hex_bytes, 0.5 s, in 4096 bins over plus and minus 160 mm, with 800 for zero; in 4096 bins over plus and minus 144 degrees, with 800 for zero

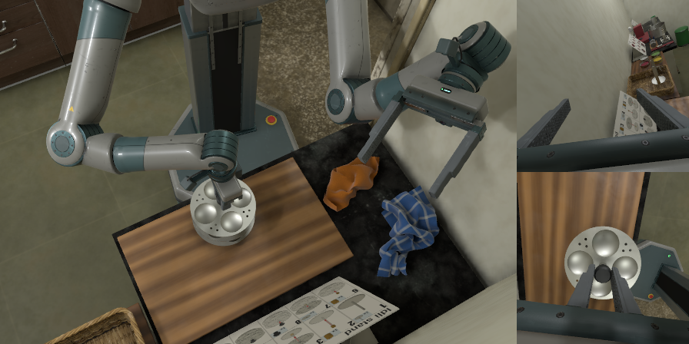R -37 1192 495, 0 100 0, -44 0 90, 30. L 267 756 369, -56 29 -77, -67 40 63, 128. Camera 1355, 4 90 43, 100 -4 0

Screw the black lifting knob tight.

8007FA7DD7FE8034A0AD1800800800800800800000
